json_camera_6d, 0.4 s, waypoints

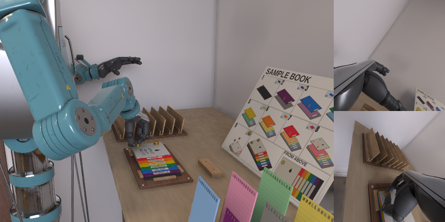R -89 111 982, 1 97 25, 50 -22 84, 4, tips 17 33 106, 19 60 108, 7 45 63. L -154 -175 1237, 75 22 -62, -63 51 -59, 96, tips 15 12 123, 21 -106 124, 4 -106 125. Base. Camera 384, -1 -97 -25
{"right": {"position": [-0.089, 0.111, 0.982], "rotation": [-0.865, -0.114, 0.488, 0.501, -0.220, 0.837], "gripper": 0.004, "thumb": [0.017, 0.033, 0.106], "index": [0.019, 0.060, 0.108], "middle": [0.007, 0.045, 0.063]}, "left": {"position": [-0.154, -0.175, 1.237], "rotation": [-0.186, -0.833, -0.521, -0.632, 0.507, -0.586], "gripper": 0.096, "thumb": [0.015, 0.012, 0.123], "index": [0.021, -0.106, 0.124], "middle": [0.004, -0.106, 0.125]}, "base": [0.000, 0.000, 0.000]}

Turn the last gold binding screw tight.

{"right": {"position": [-0.088, 0.112, 0.982], "rotation": [-1.000, 0.015, -0.006, -0.010, -0.257, 0.966], "gripper": 0.011, "thumb": [0.016, 0.029, 0.106], "index": [0.019, 0.065, 0.108], "middle": [0.007, 0.045, 0.063]}, "left": {"position": [-0.154, -0.176, 1.237], "rotation": [-0.186, -0.833, -0.521, -0.632, 0.507, -0.586], "gripper": 0.096, "thumb": [0.015, 0.012, 0.123], "index": [0.021, -0.106, 0.124], "middle": [0.004, -0.106, 0.125]}, "base": [0.000, 0.000, 0.000]}
